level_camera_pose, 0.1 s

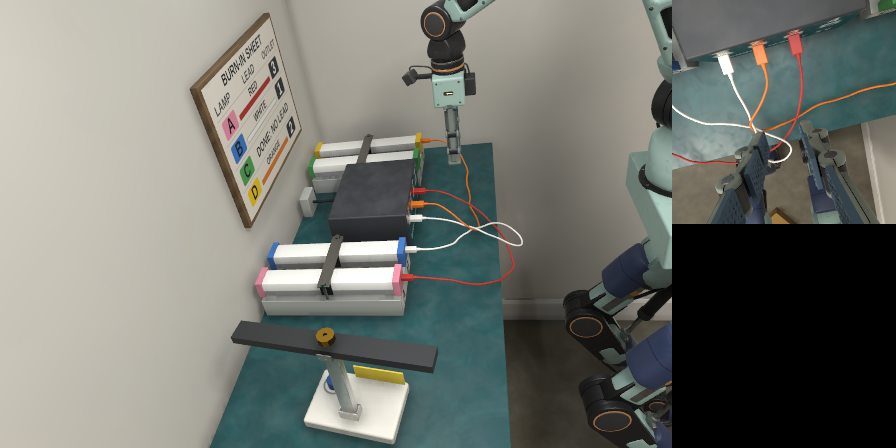R 136 585 1011, -1 100 0, 20 0 98, 35. Base. Camera 1566, -12 58 81, 98 21 0
R534646503499600500520500598035 B500500500

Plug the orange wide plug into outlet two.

R535646503500600500520500598035
